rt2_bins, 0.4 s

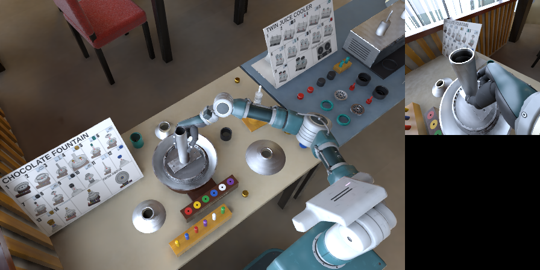R 610 56 190, -37 59 -72, 86 51 -3, 20, tips 12 22 124, 15 69 125, 6 45 62, -10 43 56, -22 42 51. Base. Camera 94 300 1222, 43 -28 -86, -59 -81 -3

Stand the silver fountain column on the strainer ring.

0 127 129 120 128 127 126 242 129 129 127 128 128 128 128 128 128 128 128 128 128 128 128 128 128 128
